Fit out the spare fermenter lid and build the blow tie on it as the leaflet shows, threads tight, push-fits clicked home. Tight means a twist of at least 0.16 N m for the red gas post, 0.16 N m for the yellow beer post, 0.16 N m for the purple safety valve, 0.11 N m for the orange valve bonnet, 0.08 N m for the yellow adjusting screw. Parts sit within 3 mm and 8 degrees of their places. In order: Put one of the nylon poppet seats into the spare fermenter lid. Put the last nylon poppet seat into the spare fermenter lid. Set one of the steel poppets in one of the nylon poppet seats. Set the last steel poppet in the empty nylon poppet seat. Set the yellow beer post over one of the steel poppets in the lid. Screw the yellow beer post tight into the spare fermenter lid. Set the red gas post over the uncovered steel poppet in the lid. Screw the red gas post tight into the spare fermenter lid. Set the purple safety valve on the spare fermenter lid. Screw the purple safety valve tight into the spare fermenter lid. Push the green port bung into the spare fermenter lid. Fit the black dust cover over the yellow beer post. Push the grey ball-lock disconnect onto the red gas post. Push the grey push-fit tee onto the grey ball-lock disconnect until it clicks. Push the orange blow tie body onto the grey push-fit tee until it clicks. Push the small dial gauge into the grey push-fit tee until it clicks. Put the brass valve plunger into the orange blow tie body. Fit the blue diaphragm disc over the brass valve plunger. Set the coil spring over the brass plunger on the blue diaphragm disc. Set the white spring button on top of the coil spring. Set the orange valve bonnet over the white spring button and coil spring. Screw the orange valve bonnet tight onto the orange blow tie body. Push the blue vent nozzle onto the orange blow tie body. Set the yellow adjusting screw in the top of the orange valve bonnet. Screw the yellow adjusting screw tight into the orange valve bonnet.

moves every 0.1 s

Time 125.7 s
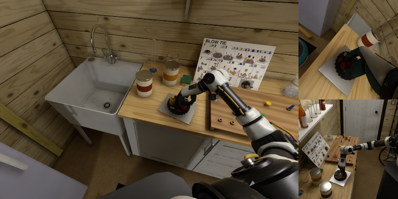C548 R552640367500600500407501535022t515529624i524565625m506567626r490540564l479539558e598600288 E479548

R499499500501546500500t502516495i498491497m500489496r500500497
R499499500501544500500i498490497r500500497l501500497
R499498500501544500500r500500497
R499498500501546500500r500500497
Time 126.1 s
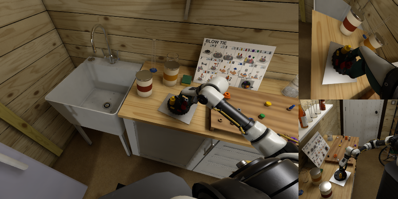C548 R552640367500600500445500584022t515529624i524565625m507566626r490540561l479539555e604600278 E479548

R499498500500548500500t500511497i499493498m499492497r500500497l500500498
R500498500500550500500t500510497m499493497l500500498
R500498500500551499500r500501498l500501498
R500498500500551499500
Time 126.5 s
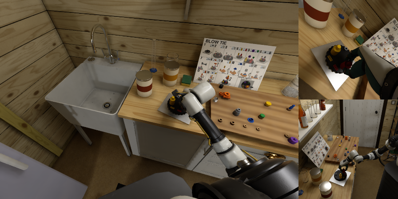C548 R552640367499600500513500599022t515528624i524565625m506566625r491540558l479540552e581621274 E479548

R501498500500551498500
R501498499500551498500i498494499r499501499l500501499
R501498499500551498500t500512497m500494498
R501498499500549499500t500510498i499495499m500495499
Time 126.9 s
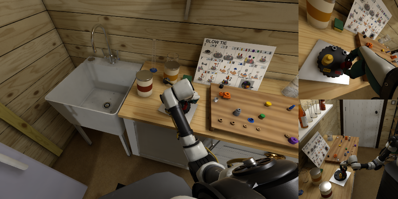C548 R552640367499600500575501566022t515528624i524565626m506566625r490541557l479541551e552629280 E479548

R501497498500534499500t500504499i500498499m500498499
R501497498500512499500t500499500i500501500m500501500r501499501l500499501
R501498498500484499500t500497500i500503500m500503500
R501498498500459499500t500496500i500505500m500505500
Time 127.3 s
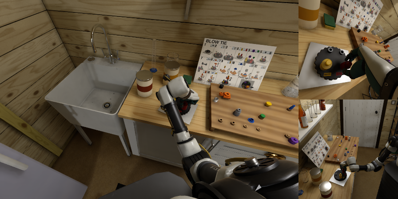C548 R552640367500600500579500562027t515525624i524567625m506568625r491540558l478540552e546628283 E479548

R501498498500445500500t500495500i500506500m500505500r500500503l500500502
R500498499500441500500l500500503
R498498500501442500500t500498500r500499503
R497497500501444501500r499501504l501498503
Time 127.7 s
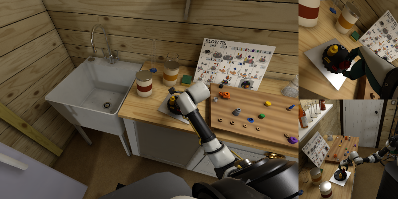C548 R553640368501600500511500599036t515521624i524572626m506572625r491539561l478540555e573625275 E479548

R496497499500446501500r499501504l501498503
R496497498500447501500
R497498498500449501500r500500502l500500502
R497498499500452501500r500500502
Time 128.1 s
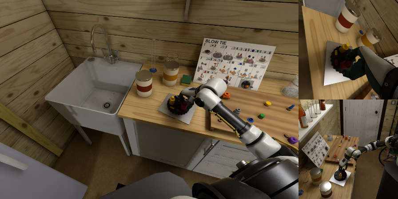C548 R552640367501600500442501581036t515521624i524572626m506572625r490540565l479538558e601604277 E479548

R497498500500455501500
R498497500500456501500m501500500l500501501
R498497500500455501500
R498498500500454501500t500505500i500494500m500495500
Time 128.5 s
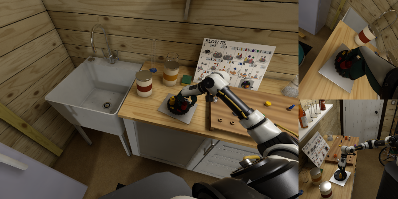C548 R552640367501600500405501532036t515521624i524572626m507572625r490541566l478539560e601598285 E479548

R498498500500450501500
R498498500500449501500i500494500m500495500
R497497499500465500500t500504500i499499500m500500499
Rt500504500m500501500
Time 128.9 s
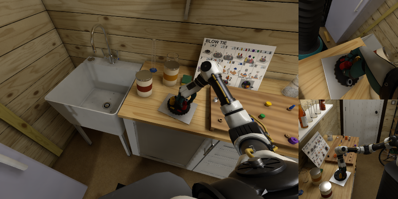C548 R552640367500600500403500476027t516525625i524567626m506568625r490541566l478539560e585604298 E479548

Rt500503499i499497499m500498499
R500498498500500500500t500508498i500493499m500494499r500500498l501500498
Rt500508498r500500497
Rt500509498r500500497l501500497
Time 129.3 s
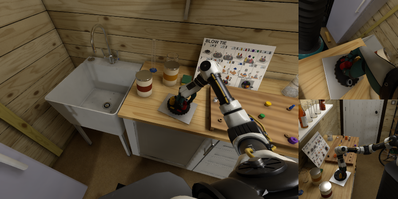C548 R552640367500600500403500475024t516527624i524565626m506566625r490541564l479539558e584604299 E479548

Rt501511497i499494498m500495498r500500497
R500499499500511500500r500500497l501500498
R500499499500530500500t501513497i499493498m500494498r500500497l500500498
R501498499500544499500r500500497l500500498
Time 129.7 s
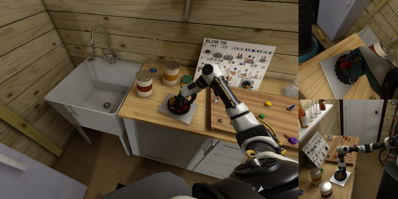C548 R552640367500600500400500502023t515527624i524564625m507566625r490540561l479539555e590603295 E479548

R501498499500549500500t501515496i499492498m499493498l500500498
R500499499501548500500t502516495i498490497m499491497r500501497l500501498
R499499499501546500500t502516496l500501498
R499499499501544500500t503515496
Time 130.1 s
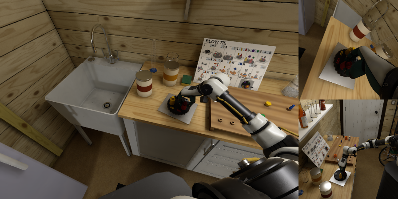C548 R552640367500600500422500563022t515528624i524565626m506566625r490541557l479540552e604598282 E479548

R499499499500544500500r500501498l500501499
R499499499500546500500
R500499500500548499500
R500498500501551499500r499501499l500501499
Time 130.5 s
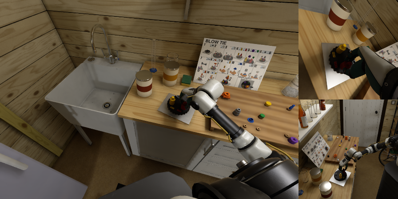C548 R552640367499600500476500597022t516528624i524565626m506565625r490542556l478541551e597609275 E479548

R500498499500552499500t502514496m500492497
R500499499500552499500t501511497i498492498m500495498
R500499499500551499500t501512497i498491498m500494498r500501500
R500498499499551499500t501515496i498490497m500493498
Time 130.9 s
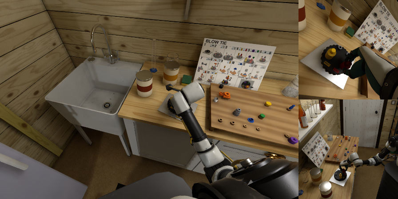C548 R552640367499600501548500588022t516528624i524565626m506565625r490543556l478542551e565628275 E479548

R500498499499550499500t501516496
R500499499499549499500t501514496i499491497
R499498498500534499500t501506499i499497499m500498499
R500498498500512499500t500499500i500501500m500501500
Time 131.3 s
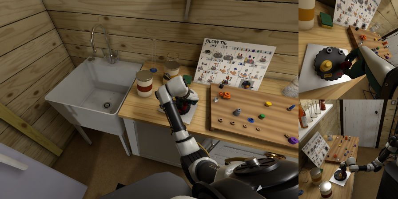C548 R552640367499600500587500549023t516527624i524565626m506566625r490543556l478542551e545628284 E479548

R500498498500484499500t501497500i500503500m500503500
R500498499500459499500t501495500i500505500m500504500
R500498499500445500500t500494500i499508500m500506500r500498503l500498503
R500498499500441500500t499497500i500506500r500499503
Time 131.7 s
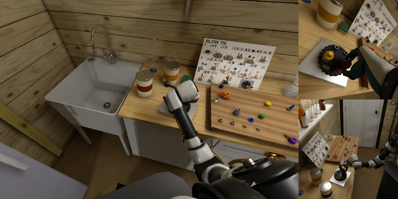C548 R553640367500600499548500588035t516521624i524572626m506571625r490542557l478541552e557629278 E479548

R499498499501442500500i500502500r500498506l501498506
R498498499501445501500r500499504l501500504
R497498499500447501500l501500502
R497497499499448501500r500500502l500500502
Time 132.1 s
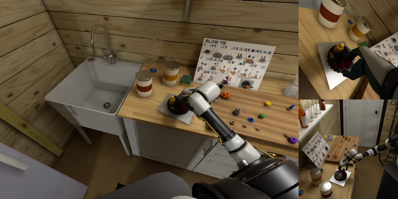C548 R552641367501600500473500596037t516521624i524573626m506572625r490541562l479540557e590615274 E479548

R497497500500450501500r500500502
R498497500500454501500r500500502l500500502
R498498500500456501500t499501500i500498500m501499500r500499503l501499502
R499498501500456501500t499505500i500494500m501495500
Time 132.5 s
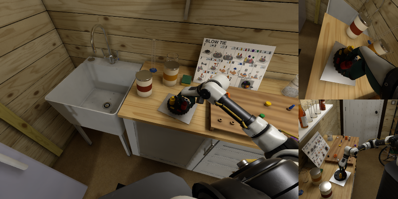C548 R552641367501600500420501560035t515522624i524571626m506572625r490540565l479539559e604598280 E479548

R499498501500456501500i500494500m500495500
R498498500500458501500t500504500i500494500m500495500
R498498499500473501500t500504500i500499500m500500499
R499498499500489500500t500504500m500501500
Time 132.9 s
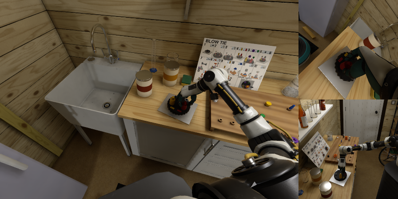C548 R552640367500600500401500517026t515526624i524567626m506568625r490540566l479539560e597601289 E479548

R500498499500498500500t500502499i500496499m500498499
Rt501508498i499492498m500494499r500501498l500501498
R499498499t501514496i499490498m500491498r500500497l501500497
Rt501516495i498491497m499492497r500500497l501500497
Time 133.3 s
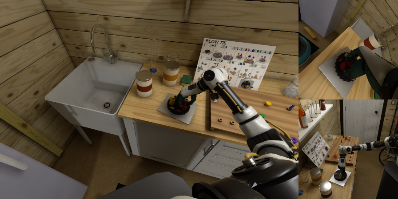C548 R552640367500600500401500516022t515528624i524565626m507566625r490540564l479539558e596601290 E479548

Rt501517495i498491497m499492497r500500497l501500497
Rr500500497
Rr500500497l500500498
R499497500r500500497l500500498
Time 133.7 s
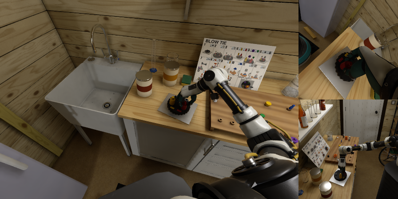C548 R552640367500600500401500516022t515528624i524565625m506566625r490540560l479539555e596601290 E479548

hold
Rr500501497l500501498
hold
hold
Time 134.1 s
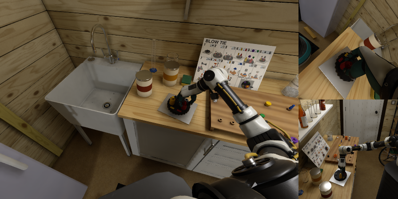C548 R552640367500600500401500516022t515528624i524565625m506566625r490541557l479540552e596601290 E479548

R499497500500518499500t503524492i498487496m500489496r499501499l500501499
R500498500500537499500t503526490i498485495m500487495
R500497499501545500500t502527490r500502499l500501499
R499497499501545501500l500501499
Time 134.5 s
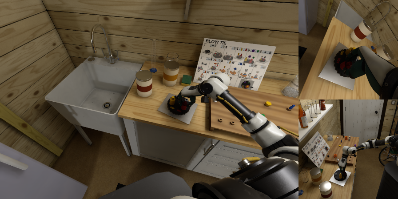C548 R552640367500600500420500560021t515529624i524565625m506566625r490542556l478541551e603598283 E479548

R499498500500545500500
R499498500500546500500
R499498500501549500500
R499498500501552499500
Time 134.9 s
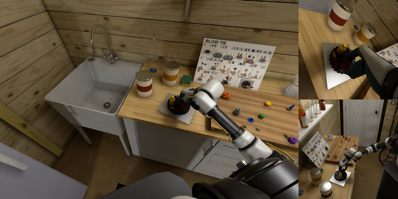C548 R551641367499600500475500597021t513529624i524564625m506566625r490543556l478542551e597609275 E479548

R500497501500554499500
R501497501500556499500
R501497500500554499500t510526491i497487496m499485494
R502497499500536498500
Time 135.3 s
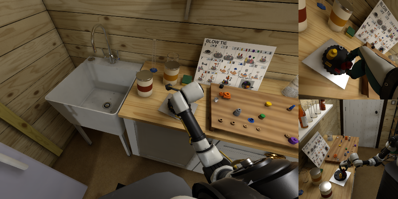C548 R551640367498600500546500589020t507530623i524561625m507568626r490543556l478542551e565628275 E479548

Rt516527490m499483493
R504497497500504498500
hold
Rt516527490
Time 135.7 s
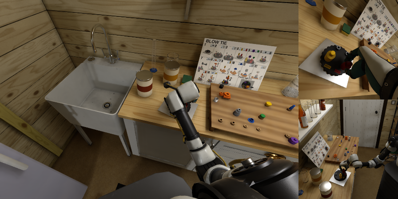C548 R552640367499600501552500585020t509529623i524562625m508567625r490543556l478542551e558629277 E479548

hold
Rt516527490
R502497499500498499500t509515496i498493498m498490497
R502497499500495500500t500501500i500499500m500499500
R501497498500494500500t499498500i500502500m501502500
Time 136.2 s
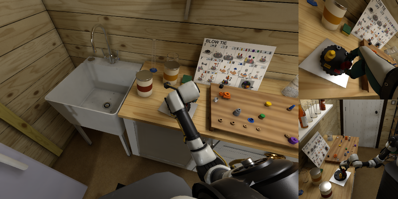C548 R552640367500600500550500587022t510528624i525563626m507567626r490543556l478542551e559629277 E479548

R501498498500496499500t500497500i500504500m501504500
R500498499500498499500t501492499i500509499m500509499r500499502l500499501
Rt504493500i499509499m499507499r500499504l500498504
R500493500i499506500m499502500l501497504
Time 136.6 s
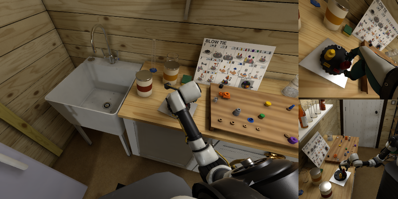C548 R552640367500600500547500588037t511521623i525572625m508575625r490542558l478541552e560629277 E479548

R500482500t504499501i499501500r500499506l501499505
R500473500t502499500i499500500m499499500
R499470499t501499500r500499505l500500503
R499475499r500500502
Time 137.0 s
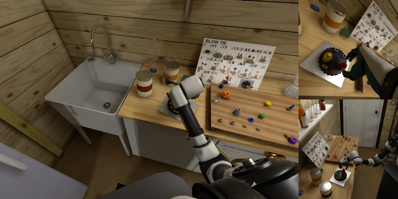C548 R552632367500600500546500589040t514519624i523574625m506574625r490541564l479539558e561627281 E479548

Rr500500502l500500502
R499495499
hold
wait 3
R498499500
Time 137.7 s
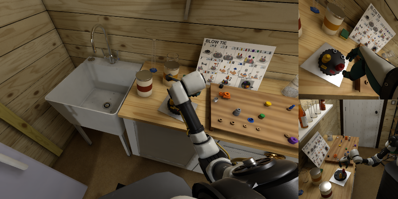C548 R552628367500600500546500589040t514519624i523574625m506574625r490541566l478539559e561626283 E479548

hold
hold
hold
B500499498
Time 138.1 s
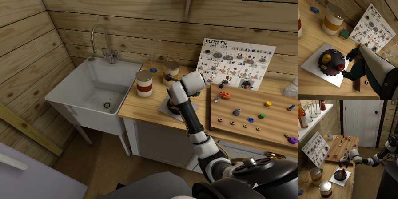C548 R552628367500600500546500589040t514519624i523574625m506574625r490541566l478539559e560626283 E479548

B498495489
B496489476
B494483462
B491478450
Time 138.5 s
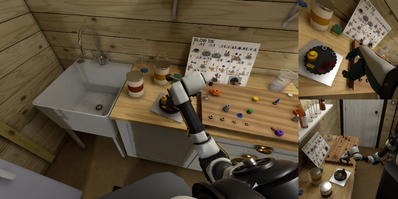C548 R553628367500600500546500589040t514519624i523574625m506574625r490541566l478539559e560626284 E479548

B489473441
B488469433
B487467426
B486467423
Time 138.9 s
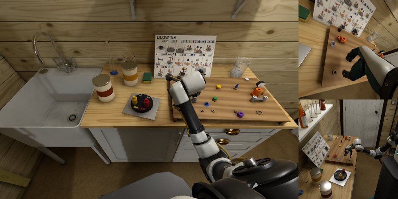C548 R552629367500600500546500589040t514519624i523574625m506574625r490541566l478539559e558626284 E479548

B486466423
B486466424
B487468429
B488471435
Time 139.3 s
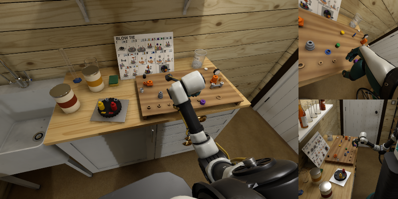C548 R552628367500600500546500589040t514519624i523574625m506574625r490541566l478539559e557626284 E479548

B490475444
B492480455
B494486468
B497492481
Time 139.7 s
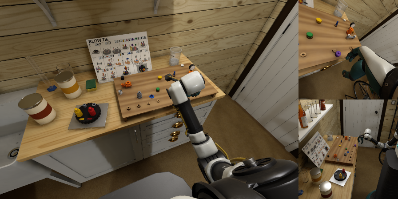C548 R551628367500600500546500589040t514519624i523574625m506574625r490541566l478539559e558626283 E479548

hold
hold
hold
hold
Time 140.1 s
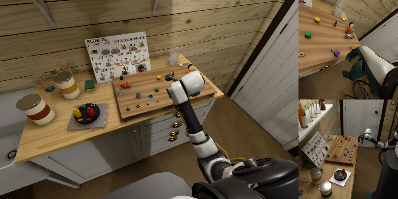C548 R552628367500600500546500589040t514519624i523574625m506574625r490541566l478539559e560626283 E479548

hold
hold
hold
hold
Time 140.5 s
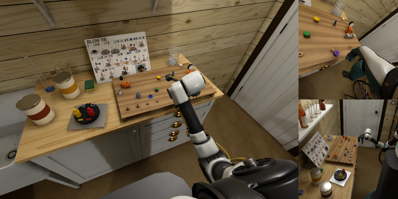C548 R552628367500600500546500589040t514519624i523574625m506574625r490541566l478539559e560626283 E479548

hold
R496501510500502500500
R494504523500504500500
R492508535500507500500
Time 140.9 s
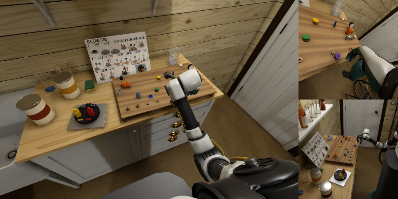C548 R551630374500600500550500587040t514519624i523574625m506574625r490541566l478539559e557626286 E479548

R491511540500509500500
R492514532
R494515519500503500500
R498510506
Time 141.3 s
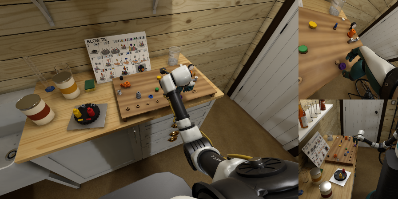C548 R548636385500600499556501583040t514519624i523574625m506574625r490541566l478539559e548623293 E479548

hold
hold
hold
hold
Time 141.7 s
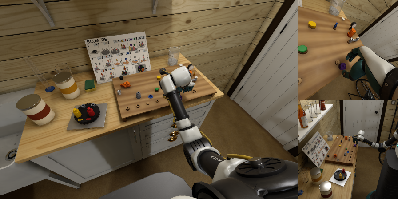C548 R548636385500600500556501583040t514519624i523574625m506574625r490541566l478539559e548623293 E479548

R499506499
R499513499
R500517499501500499500
R500515499t501504500i500496500m500495500
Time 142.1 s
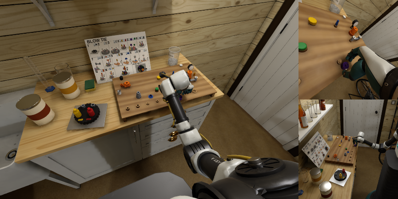C548 R548642385500600500556500583040t514519624i523574625m506574625r490541566l478539559e548624291 E479548

R500510498
R499505499t501504500i500496500m500495500
Rt500503500i500496500m500495500
Rt500503500i500496500m500495500
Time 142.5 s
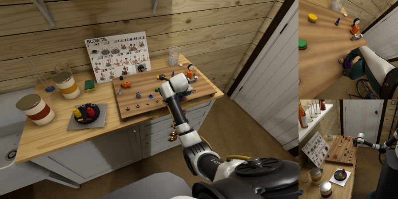C548 R548645385500600500556499583029t515524624i523568625m506567625r490541566l478539559e547625290 E479548

Ri500496500m500495500
Rt500503500i500496500m500495500
Rt500499500i500496500m501500500
Ri500496500m500501500
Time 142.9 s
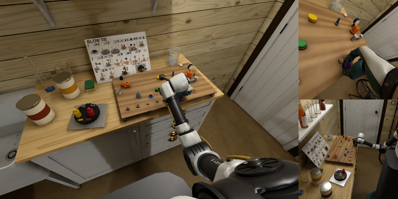C548 R548645385500600500556499583025t515524624i523564625m507565626r490541566l478539559e547625290 E479548

Ri500498500
R500497499t501508499m499496499r500500499
R500490498t501514498i500497499m500493498r500500497l501500497
R499481498t501509499i500498499m500495499
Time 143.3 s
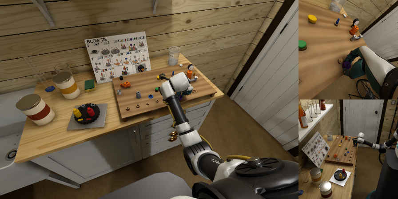C548 R548643385500600500556499583022t515526624i524563625m506564625r491541564l479539558e548624290 E479548

R499471499t500508498i499496498m500495498r500500497
R499467499t500510498m500494498r499500497l501500498
R499469499t500511497i499495498m500494497l501500498
R499477499t500512497i499494499m500493498r500500497l500500498
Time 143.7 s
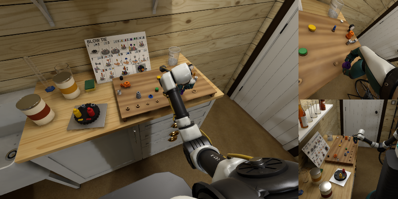C548 R548631385501600501556499583022t515526624i523563625m507563625r490540561l479539555e547622295 E479548

R499487499t501513497l500500498
Rr500501497l500500498
Rm499492497l500501498
Rt500514497i499494498r500501498
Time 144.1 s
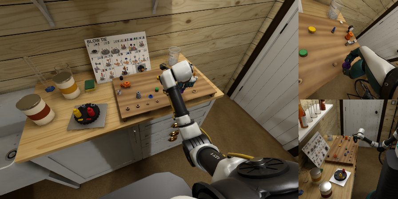C548 R548629385501600500556499583022t516526624i523563625m506563626r490541558l479540552e547621296 E479548

Rr500501498l500501499
Rt500514496l500501499
Rt501515496i499494498r499501499
R500498498r499501499l500501499
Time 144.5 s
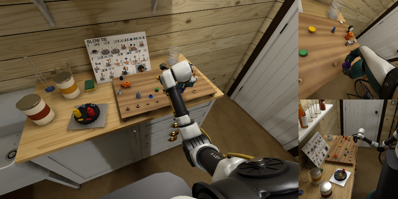C548 R548629385500600500556499583021t515526624i523563625m506563626r490542556l478541551e547621296 E479548

Ri499493498
hold
Rt500516496m500491496
hold
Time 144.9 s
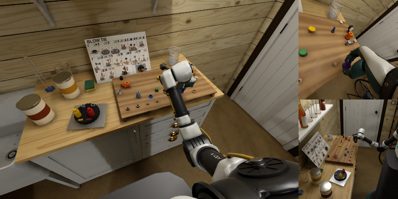C548 R548629385500600500556499583021t515526624i523563625m506563625r490543556l478542551e547621296 E479548

hold
Rt500517495 B500501503
B501502512
B502504525
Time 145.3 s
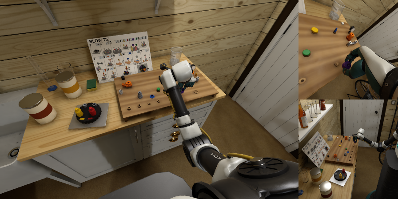C548 R548629385500600500556499583021t515526624i523563625m506563625r490543556l478542551e547621296 E479548

B502507539
B503510550
B504512561
B504513568
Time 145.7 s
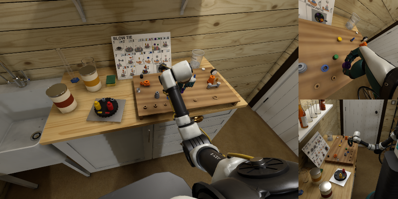C548 R548629385500600500556499583021t515526624i523563625m506563625r490543556l478542551e549621295 E479548

B504513573
B504514576
B505514578
B504514576
